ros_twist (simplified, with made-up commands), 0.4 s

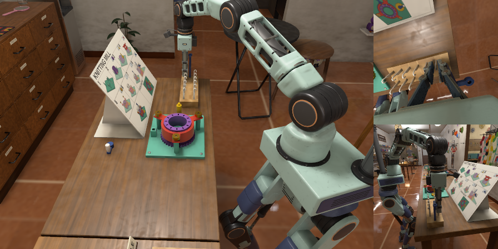R 183 -657 942, 0 0 -100, -34 -94 0, 14. Base. Camera 532 463 1573, -24 -74 -63, -95 30 0

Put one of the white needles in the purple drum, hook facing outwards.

twist: {linear: {x: 0.000, y: 0.000, z: -0.001}, angular: {x: 0.00, y: 0.00, z: 0.00}}
gripper: {position: 0.001}
cmd_vel: {linear: {x: 0.000, y: 0.000}, angular: {z: 0.000}}
